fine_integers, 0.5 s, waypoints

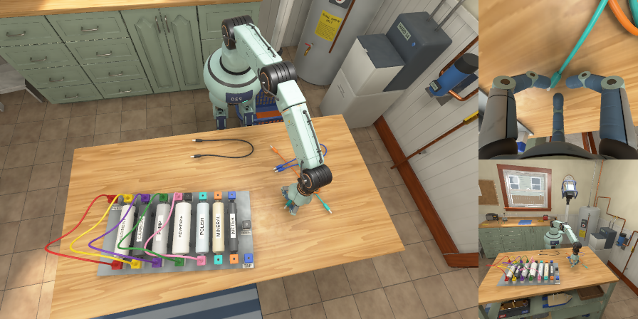R 684 105 24, 4 -8 -100, 82 58 -1, 26, tips 0 -21 133, 18 11 133, -18 10 133. Base. Camera 884 -197 937, -42 12 -90, 19 98 4
68416,10503,2394,14126,27235,-725,2630,0,-2118,13265,1843,1097,13305,-1799,1048,13292,0,0,0

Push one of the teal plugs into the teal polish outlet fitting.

68448,10570,1652,14110,27224,-679,2640,0,-2125,13258,1851,1111,13299,-1808,1062,13285,1,-6,1
